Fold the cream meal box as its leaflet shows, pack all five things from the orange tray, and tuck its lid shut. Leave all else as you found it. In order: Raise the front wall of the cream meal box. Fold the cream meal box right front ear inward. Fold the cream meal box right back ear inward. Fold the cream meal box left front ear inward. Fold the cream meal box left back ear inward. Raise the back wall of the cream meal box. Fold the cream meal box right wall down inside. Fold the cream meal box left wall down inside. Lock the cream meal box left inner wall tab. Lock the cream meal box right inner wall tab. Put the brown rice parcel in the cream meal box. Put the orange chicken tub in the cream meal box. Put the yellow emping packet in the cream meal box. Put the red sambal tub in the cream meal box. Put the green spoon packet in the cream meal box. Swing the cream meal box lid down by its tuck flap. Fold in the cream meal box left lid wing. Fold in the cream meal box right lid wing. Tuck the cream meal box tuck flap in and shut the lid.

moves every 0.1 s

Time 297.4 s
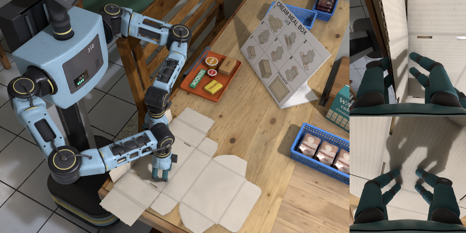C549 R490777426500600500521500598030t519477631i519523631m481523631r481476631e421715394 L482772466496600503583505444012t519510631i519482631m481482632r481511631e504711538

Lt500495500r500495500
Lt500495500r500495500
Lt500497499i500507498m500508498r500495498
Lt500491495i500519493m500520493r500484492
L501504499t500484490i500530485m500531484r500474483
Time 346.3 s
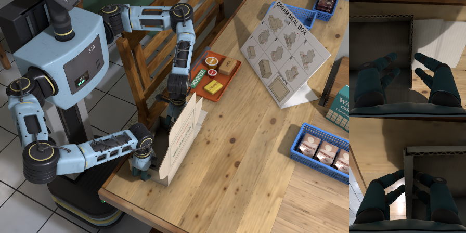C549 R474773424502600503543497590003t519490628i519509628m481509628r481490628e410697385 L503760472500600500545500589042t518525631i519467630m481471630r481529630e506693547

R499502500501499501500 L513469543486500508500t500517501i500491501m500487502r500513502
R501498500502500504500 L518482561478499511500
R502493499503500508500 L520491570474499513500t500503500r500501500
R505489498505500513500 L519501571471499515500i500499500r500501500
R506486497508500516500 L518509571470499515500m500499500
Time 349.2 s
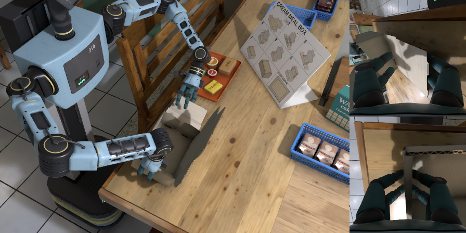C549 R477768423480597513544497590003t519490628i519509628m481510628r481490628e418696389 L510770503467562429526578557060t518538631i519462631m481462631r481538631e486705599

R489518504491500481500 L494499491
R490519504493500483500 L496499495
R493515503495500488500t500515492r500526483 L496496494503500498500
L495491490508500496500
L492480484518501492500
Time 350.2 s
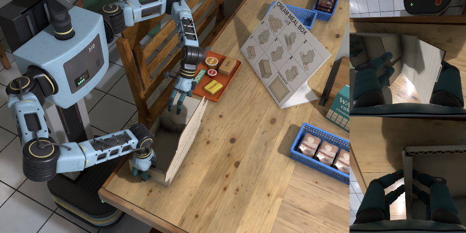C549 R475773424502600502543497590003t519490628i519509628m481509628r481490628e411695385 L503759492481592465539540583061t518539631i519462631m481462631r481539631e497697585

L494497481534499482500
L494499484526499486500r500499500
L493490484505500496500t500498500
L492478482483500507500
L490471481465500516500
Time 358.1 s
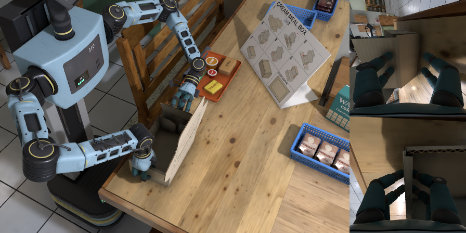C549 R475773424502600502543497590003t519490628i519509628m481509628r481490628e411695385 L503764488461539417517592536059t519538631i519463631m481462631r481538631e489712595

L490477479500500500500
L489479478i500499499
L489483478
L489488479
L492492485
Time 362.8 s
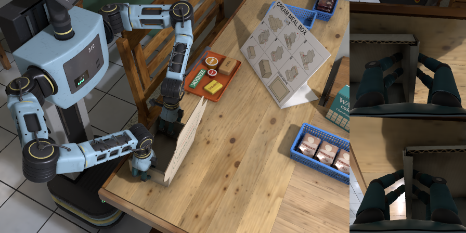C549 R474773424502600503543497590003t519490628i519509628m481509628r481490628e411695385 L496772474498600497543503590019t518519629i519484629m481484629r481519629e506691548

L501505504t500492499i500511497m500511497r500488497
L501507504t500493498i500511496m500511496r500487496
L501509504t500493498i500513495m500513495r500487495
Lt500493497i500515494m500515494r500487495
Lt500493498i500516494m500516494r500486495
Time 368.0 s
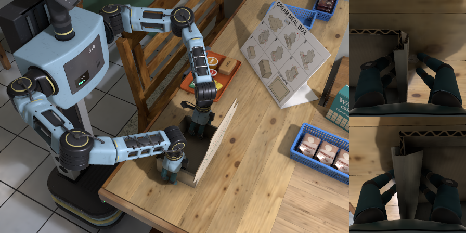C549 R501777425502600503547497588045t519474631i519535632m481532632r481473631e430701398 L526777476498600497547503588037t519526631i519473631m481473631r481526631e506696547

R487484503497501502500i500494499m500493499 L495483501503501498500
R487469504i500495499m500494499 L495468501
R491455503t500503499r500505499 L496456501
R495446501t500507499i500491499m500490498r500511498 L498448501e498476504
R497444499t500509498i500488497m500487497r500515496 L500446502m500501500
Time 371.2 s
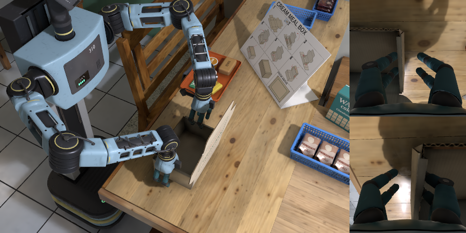C549 R494773420500600500548500588033t519473631i519523630m481522630r481472631e425697394 L525759476500600500548500588036t519526631i519474632m481474631r481526631e505688549

R501499510m500493498 L497481507e498488507
R500498509i500494499m500496499 L499484513
Ri500497500m500498500 L500490512i500505498m500506498
Ri500498500m500499500 L501494509
Ri500498500m500499500 Li500505498m500505498
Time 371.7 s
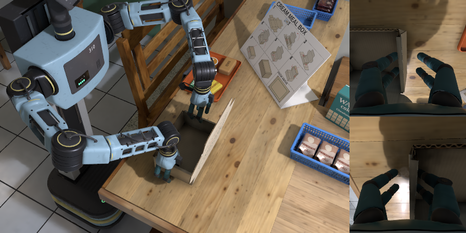C549 R495772424500600500548500588033t519473631i519522630m481523630r481472631e426697395 L524754479500600500548500588035t519526631i519474631m481475631r481526631e505685552

R498501499i500498500m500499500
Ri500498500m500499500
Ri500498499m500499499 Li500505498m500505498
hold
Ri500497499m500498499
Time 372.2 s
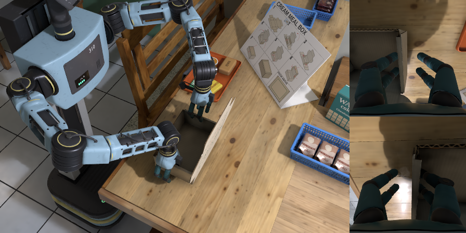C549 R495772424500600500548500588037t519473631i519526631m481527631r481472631e426697395 L525754480500600500548500588035t519526631i519475630m481475630r481526631e505685552

Ri500497499 Li500504499m500504499
R499501500t500505500i500499500m500499500r500505500 L500501502m500503499
Ri500500501m500500501 L500505503
R500501502t500505500r500505500 L501509504i500503500
R501501504t500505500i500499500r500505500 L501513505m500502499
R502500505t500505500m500499500r500505500 L502515506i500502500m500502500
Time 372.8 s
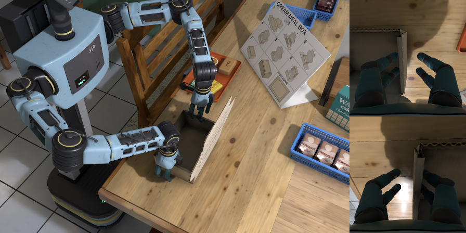C549 R495772424500600500548500588033t519479631i519528632m481529632r481478631e427697395 L525756480500600500548500588035t519526631i519475630m481475630r481526631e505686553

R502500506t500505500i500499499m500499499r500505500 L502515506i500501500m500501500
R502500506t500505500r500505500 L501512504m500500501
R502500505t500505500r500505500 L500508503i500500501
R501500504t500505500r500505500 Lm500499501
R501499504t500505500r500505500 Li500499500
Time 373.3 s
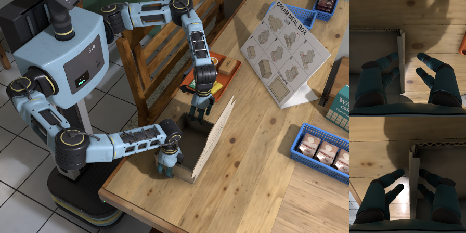C549 R496772426500600500548500588025t519487631i519528631m481528631r481485631e428697396 L526760482500600500548500588036t519526631i519474631m481474631r481526631e505688554

R501500504t500505500r500505500
Rt500505500r500505500 Lm500499500
R500501502t500505500r500505500
R500502501t500505500r500505500
R499503501t500500499r500505499
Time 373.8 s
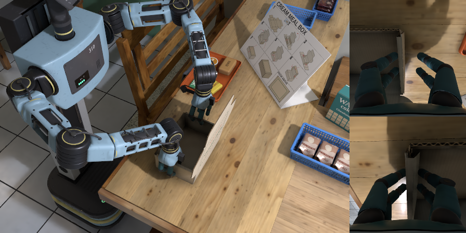C549 R497772427500600500548500588019t519493632i519528631m481528631r481492631e429698397 L526761482500600500548500588036t519526631i519474631m481473631r481526631e505688554

R499503501t500508495i500487497m500487497r500511494 Li500499500
R499503501t500516491i500473491m500473491r500522486 L498499498
R499502500t500522487i500464484m500464484r500530478 L497497496
R499501500t500516490i500472486m500472486r500524482 L496492495
Rm500473487r500523484 L497485496
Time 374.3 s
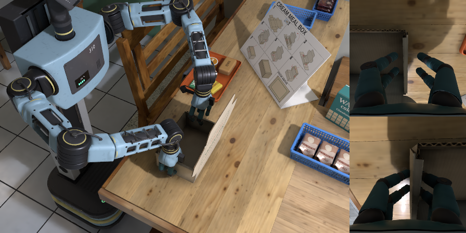C549 R497774427500600500548500588003t519500628i519519629m481519629r481500627e429698397 L525760481500600500548500588037t519526631i519473631m481473631r481526631e505688553

Rt500515491 L499481501
L503482508
L505487512
L505492511
hold
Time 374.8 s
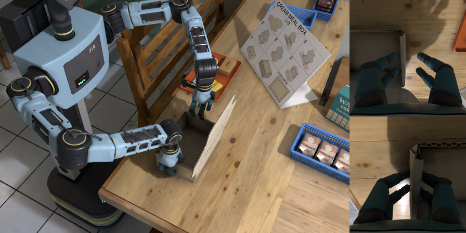C549 R497774427500600500548500588003t519500628i519519629m481519629r481500627e429698397 L526754483500600500548500588037t519526631i519473631m481473631r481526631e505686556

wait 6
L499499501
Rt500514491i500472486m500473486r500522485
hold
hold
R499502500 L500501504
R499505500 L500503507
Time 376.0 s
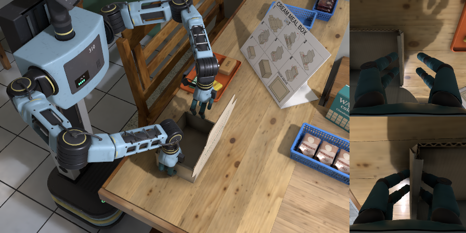C549 R497774427500600500548500588003t519499628i519519629m481519629r481499628e429698397 L527754484500600500548500588037t519526631i519473631m481473631r481526631e505686557

L500507507
R499505500 L500510505e500501501
L500513502
L500514501
Rt500514492 L500514500
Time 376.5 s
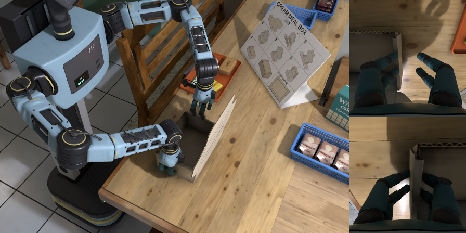C549 R497774428501600500548500588003t519499628i519518629m481518629r481499628e429699397 L527757486500600500548500588037t519526631i519473631m481474631r481526631e505687558

L500515500
Ri500472485m500473486r500521486 L501515501i500499501m500498501
hold
L501514502i500497502m500496502
hold
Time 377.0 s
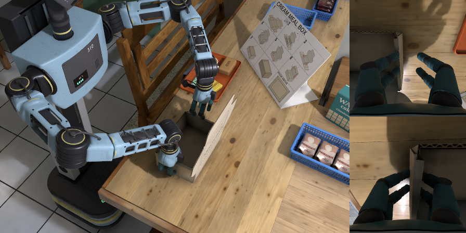C549 R497774428501600500548500588003t519500628i519518629m481518629r481499628e429699398 L527758486500600498548502588035t519526631i519475629m481475630r481526631e505687558

Li500496503m500495502
Lm500495502
Rt500513493 Li500495503m500494503
Li500495503
L501512502i500494504m500493503
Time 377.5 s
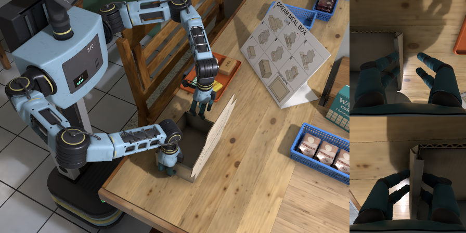C549 R497774428501600500548500588003t519499628i519518629m481518629r481499628e429699397 L527758486499600497548503588035t519526631i519475630m481475630r481526631e505688558

L501504502m500493503
L501495499i500494504m500493503
L500484487501500500500
L497475472498500501500m500494502
L494477456493499503500i500499500m500499500
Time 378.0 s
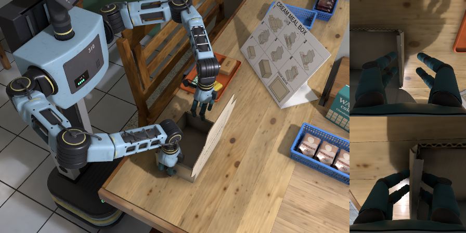C549 R497774428500600500548500588003t519499628i519518629m481518629r481499628e429699397 L527754483499600498548502588041t519526631i519469634m481469633r481526631e505687555

L492487446488498505500i500503498m500503498e501502469
Ri500472485m500473486r500521487 L491498439485497507500m500504498e500508467
L491503436483497508500i500503498
L490505434482497508500m500502499
L490506434482497508500
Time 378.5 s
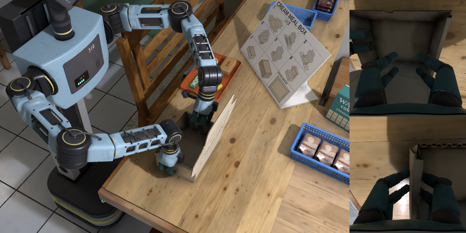C549 R497774428500600500548500588003t519499628i519518629m481518629r481499628e429699397 L524752460490598480544522587037t519526631i519473631m481472631r481527631e505689542

L488507434483497508500
L486509435485497508500e490520459
L481511437489498505500
L478512443
L482509458
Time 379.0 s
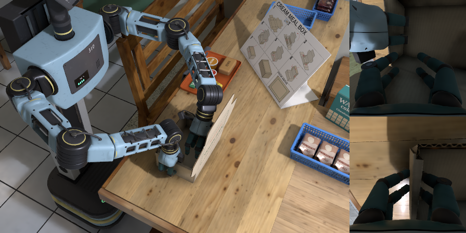C549 R497774428500600500548500588003t519499628i519518629m481518629r481499628e429699397 L518755434482592464539540583037t519526631i519473631m481473631r481527631e501697526

L488506475498499500500
hold
hold
hold
Rt500512494i500472484m500473485r500520488
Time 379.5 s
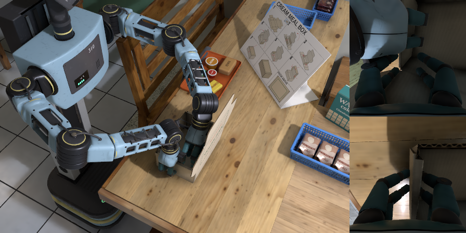C549 R497774428500600500548500588003t519499628i519518629m481518628r481499628e429699397 L515756428482591462538542582037t519526631i519473631m481473631r481527631e499698520

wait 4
L500501500
hold
hold
L500500500
hold
L500500500
hold
Rt500510495i500474486m500475487r500517491 L500501500
Rt500508497i500478489m500479490r500513494 L500505500
Rt500506498i500480490m500482491r500510495 L499510499
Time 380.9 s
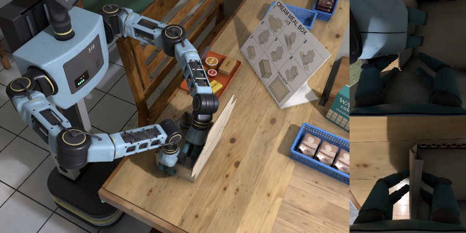C549 R497774428500600500548500588003t519499628i519518629m481518628r481499628e429699397 L515757428482591462538542582037t519526631i519473631m481473631r481527631e499699520

R500506499t500505499i500483492m500484493r500509497 L499513500
R500508499t500504499i500485493m500485494r500508497 L499514500
R499509499t500505498i500486494m500487495r500507497e502501502 L500513501
R499511498i500488495m500489495r500509495 L500514501
R499511498i500489496m500489496r500508496 L501515501
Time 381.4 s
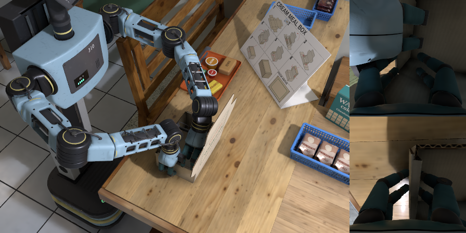C549 R497774428501600500548500588004t519497630i519518628m481517628r481497629e430698398 L515761428482590461538543582039t519526631i519471631m481471631r481527631e498701520

R499511498t500505498m500490496 L501516501m500502501
R500511499 Li500504500m500504501
R500510499t500508495i500491498m500491498r500512493 Li500506500m500506501
L500513500i500508500m500508501
Li500509499m500509500
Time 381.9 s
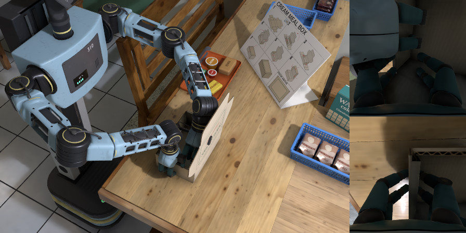C549 R497775428501600500548500588004t519498629i519518628m481518628r481498628e430699398 L515761428482590459538545581042t519526631i519468631m481467631r481527631e499702521

Li500510499m500510500
Li500511499m500511500
Rt500506497m500491498r500510495 Li500511500m500511500
Lm500511500
Li500510500m500512500
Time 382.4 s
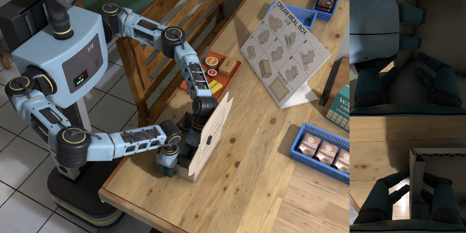C549 R497775428501600500548500588004t519499628i519519629m481519629r481499628e430699398 L515761428482589459538545581039t519526631i519471631m481470631r481527631e499702521

Li500510500
Rt500503499i500495499m500495499r500505498 L500509500504499499500i500510500
Rt500499500i500499500m500499500r500499500 L499501501504496499500i500510500m500512499
R500507499t500498500i500502500m500502500r500498500 L500493504504494499500e503488504
R500502500t500496500i500504500m500504500r500496500 L502486509503493499500e506483511
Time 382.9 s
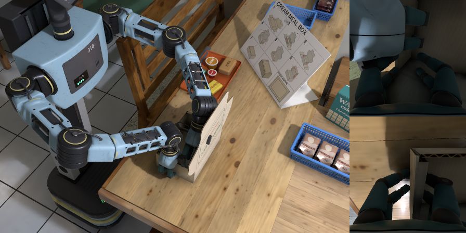C549 R497777427500600500548500588007t519497628i519521629m481521629r481497628e430699398 L515761428483590460536544583035t519526631i519475631m481473632r481527631e499701522

R499496501t500482502i500511501m500511501r500483502 L508482522504494499500
R499492503t500478502i500517501m500517501r500479502 L512482539505497497500i500503499
R500492505t500482502i500512502m500513502r500481503 L514485552509501496500i500495500m500495500
R501495506t500490501i500503501m500504501r500488502 L514489560513504494500i500493500m500492500e509481535
R502497506i500496501m500496501 L510491564516506493500i500493500m500492500e507480533
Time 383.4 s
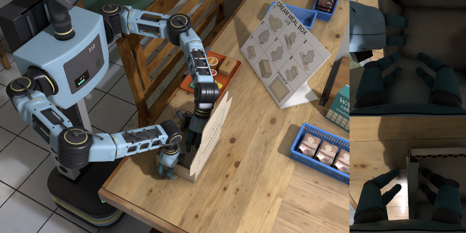C549 R497775428500600500548500588044t519475631i519535631m481536631r481477631e430698398 L520755442488593467534535587033t519526631i519477631m481478631r481527631e504694533

R502499505i500492500m500492500 L502492565518507492500m500495500e504476533
Rt500499500m500493500r500498500 L496492566519507492500
Ri500496500 L492492567520507492500
L495495566519507493500
L500500565516506495500
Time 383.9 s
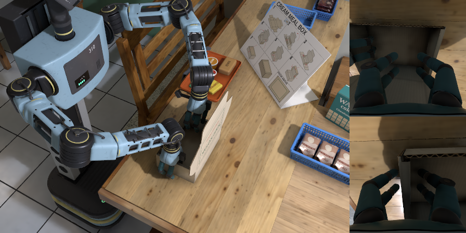C549 R498775429500600500548500588038t519473631i519527631m481528631r481473631e431698399 L520752468497599490545510589037t519526631i519473631m481473631r481527631e505685547

L503504554512504497500
L503504537
hold
L500501508
hold
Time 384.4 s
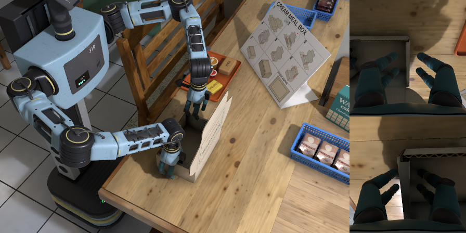C549 R498775429500600500548500588038t519473631i519527631m481527631r481473631e431698399 L521753482500600500548500588037t519526631i519473631m481473631r481527631e505684556

hold
hold
hold
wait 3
R499483500500499500500 L503499502e500498498
R499465499 L508498503500499500500e500498498
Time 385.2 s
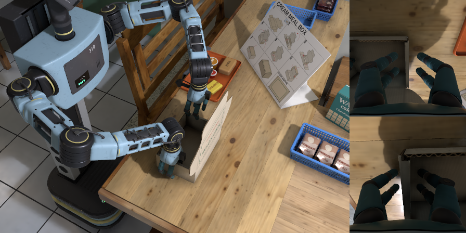C549 R498773429500600500548500588038t519473631i519527631m481527631r481473631e431698399 L522753482500600500548500588037t519526631i519473631m481473631r481527631e505684556

R500448499 L513499504
R499442496500499500500 L515500505
R496452488 L516501505
R493468478 L516502504
R493488478 L513505503
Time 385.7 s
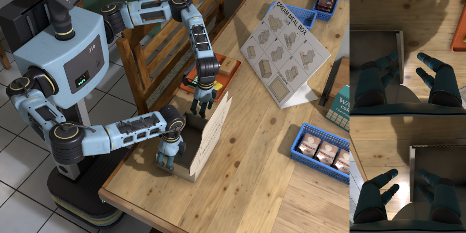C549 R497755425501600500547500588038t519473631i519527631m481527631r481473631e427690396 L528754484499600500547500588037t519526631i519473631m481473631r481527631e505685556

R496502484e495499496 L509510501
R498512492 L505514501
R499515497 L502517501
R499515499 L500517501
R499512499 L499515500
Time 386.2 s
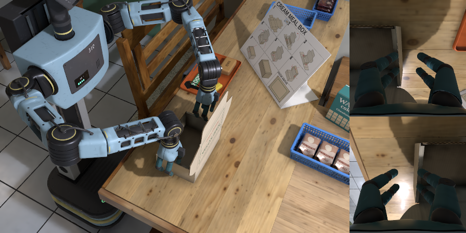C549 R497758422501600500547499588038t519473631i519527631m481527631r481473631e426691395 L530757484500600499547501588036t519526631i519474630m481474630r481527631e505687555

R499512499 L500516501m500499501
hold
Li500498502m500497502
Ri500500502m500500501
Li500497503m500496503
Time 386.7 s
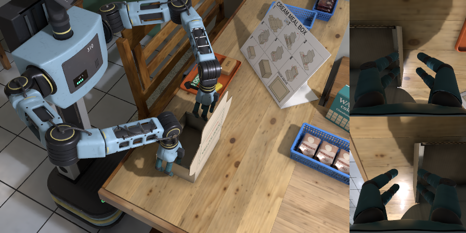C549 R497758422502600501547498588037t519473631i519527630m481527630r481473631e426692395 L530758484500600497547502588036t519526631i519474630m481475630r481527631e505688555

hold
Lm500495503
Li500496503
R499510499i500501502 L501512501t500507500i500490502m500488502r500507500
R499501499i500501503m500500502 L500504501t500513500i500481502m500479502r500513500
R498491499 L501492503i500479501m500477501e499492498
R490476498 L504473512503500499500i500479501m500477501e497484508
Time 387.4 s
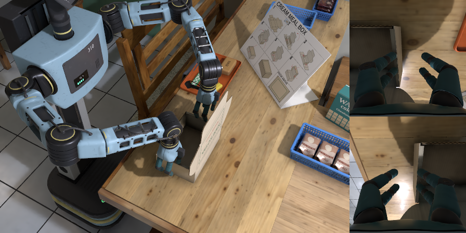C549 R497757422501600501547499588037t519473631i519526632m481527632r481473631e426691395 L530758485499600498547502588055t519537631i519466632m481464632r481536631e505688556

R481463494 L509456525502499499500i500483499r500503500
R476455484i500500499m500500499 L515456548501493499500i500500499m500502499
R476457473 L521472567501485499500i500507499m500508499
R483463461 L528489579501472500500m500509499e486500553
R488470455i500500499 L531499583501462500500i500506500m500506500
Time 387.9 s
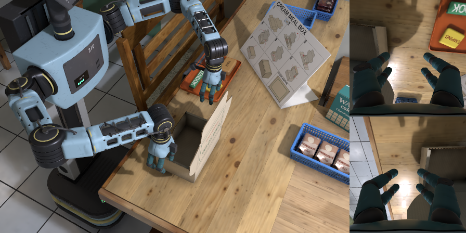C549 R490743415501600500547500588038t519473631i519527632m481527631r481473631e417685389 L537746502500600500535500594065t519539631i519458631m481458631r481539631e502683570

R492480464e487493494 L532502584501455500500
L530502584501451500500
L530502585501450500500
L530502586501450500500
R499499499 L531503586501450500500
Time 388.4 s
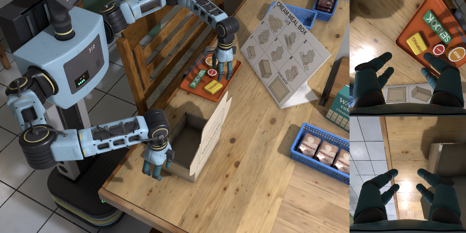C549 R488738406500600500547500588038t519473631i519527631m481527631r481473631e413683388 L550747535500600500473500596062t519539631i519461631m481461631r481539631e495687588

L531503586501449500500e486507521
L530503585501449499500
L529504583501451499500
L526517574501459499500
L521529562501469499500
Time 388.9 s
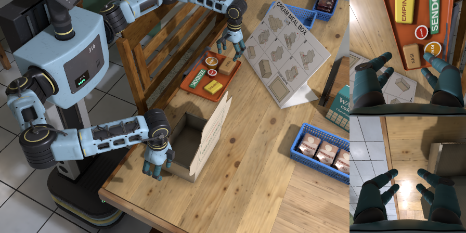C549 R488738406500600500547500588038t519473631i519527631m481527631r481473631e413683388 L562749567499600499420500560062t519539631i519461631m481461631r481539631e490690595

L514528542501481499500
L507519524501490499500
L503508511
hold
hold
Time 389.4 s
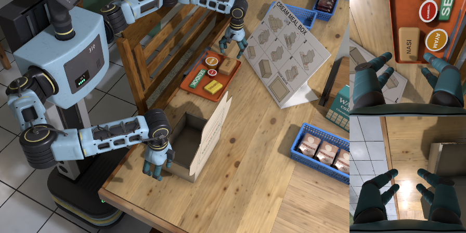C549 R488738406500600500547500588038t519473631i519527631m481527631r481473631e413683388 L566756578500600500411500546062t519539631i519461631m481461631r481539631e491693594

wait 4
L498498499
hold
hold
hold
L499513501t500504500i500496500m500496500r500504500
L499527503500501500500
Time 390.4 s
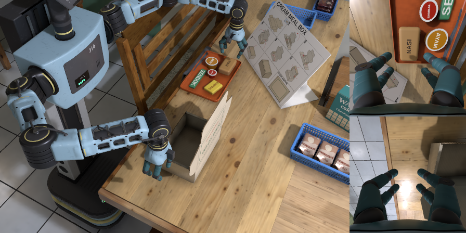C549 R488738406500600500547500588038t519473631i519527631m481527631r481473631e413683388 L566757578500600500411500546063t519540631i519460631m481460631r481539631e491693594

L499538503
L499539502
L499533501e506507492
L499524500
L499514500
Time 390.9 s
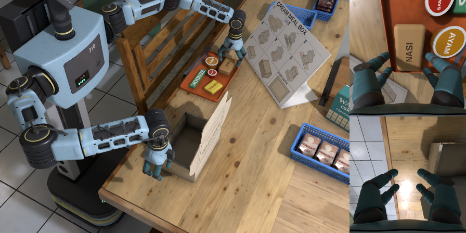C549 R488738406500600500547500588038t519473631i519527631m481527631r481473631e413683388 L566771578500600500412500547069t519543631i519457631m481457631r481542631e493696592

L498507500
hold
hold
hold
Lt500494500i500505500m500505500r500495500
hold
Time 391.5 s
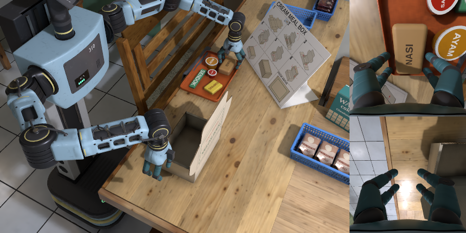C549 R488738406500600500547500588038t519473631i519527631m481527631r481473631e413683388 L566773578500600500412500547068t519542631i519458631m481458631r481542631e493696592

Lt500494500i500505500r500495500
Lt500499500i500505500m500505500r500495500
Li500505500m500505500r500495500
Li500505500m500505500r500495500
Li500505500m500505500r500499500
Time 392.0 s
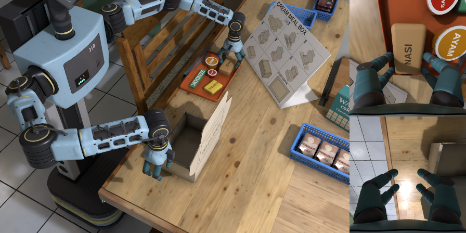C549 R488738406500600500547500588038t519473631i519527631m481527631r481473631e413683388 L566773578500600500412500547056t519538631i519465631m481465631r481537631e493696592

Lt500499501i500502500m500502500r500498500
Lt500493500i500509499m500509499r500490499
Lt500488499i500516497m500517497r500482497
L498498500t500486497i500521495m500522495r500477495
L499492500t500487498i500521495
L499483499r500479496
L499468499
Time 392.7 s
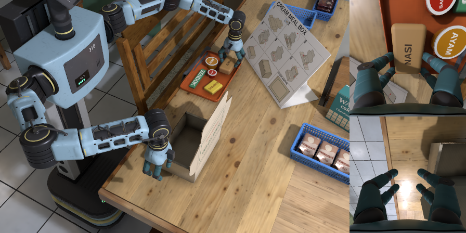C549 R488738406500600500547500588038t519473631i519527631m481527631r481473631e413683388 L566770578500600500412500547052t519535631i519466631m481466631r481535631e493696592

L498457499
L498462500
L498476500
L498489500
hold
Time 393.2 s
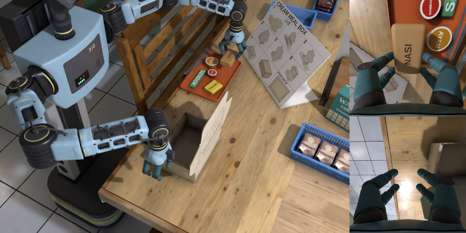C549 R488738406500600500547500588038t519473631i519527631m481527631r481473631e413683388 L566760579500600500412500547052t519535631i519467631m481466631r481535631e491693594

hold
hold
L495474490
L490453477
L481452453e496485502
L471466433e499487499
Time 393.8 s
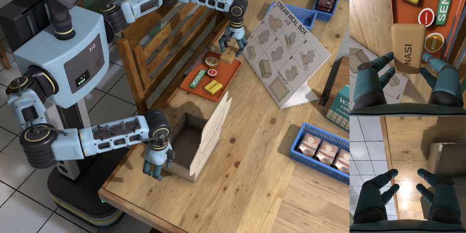C549 R488738406500600500547500588038t519473631i519527631m481527631r481473631e413683388 L564750573501600500412500547052t519535631i519467631m481466631r481535631e490691595

L465483419e504489493
L462492412e509489486
L461496409
L460497409
L459497408
